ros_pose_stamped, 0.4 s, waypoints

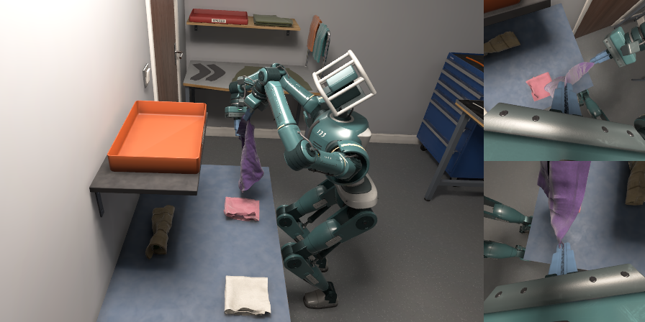R 465 -67 227, -6 52 -85, 93 35 14, 2. L 442 109 404, 30 -29 -91, -58 -81 7, 3. Base. Camera 528 1342 1028, -5 -83 -56, -100 2 6
right_pose: {position: {x: 0.4650, y: -0.0675, z: 0.2272}, orientation: {x: -0.533, y: -0.801, z: -0.207, w: 0.177}}
right_gripper: {position: 0.0019}
left_pose: {position: {x: 0.4420, y: 0.1090, z: 0.4037}, orientation: {x: 0.933, y: -0.293, z: 0.188, w: 0.094}}
left_gripper: {position: 0.0031}
base: {forward: 0.0000, left: 0.0000, turn_left: 0.000}

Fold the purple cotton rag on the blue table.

right_pose: {position: {x: 0.4627, y: -0.0759, z: 0.2635}, orientation: {x: -0.588, y: -0.774, z: -0.216, w: 0.091}}
right_gripper: {position: 0.0003}
left_pose: {position: {x: 0.4474, y: 0.1372, z: 0.3978}, orientation: {x: 0.937, y: -0.275, z: 0.204, w: 0.064}}
left_gripper: {position: 0.0060}
base: {forward: -0.0003, left: -0.0005, turn_left: 0.001}
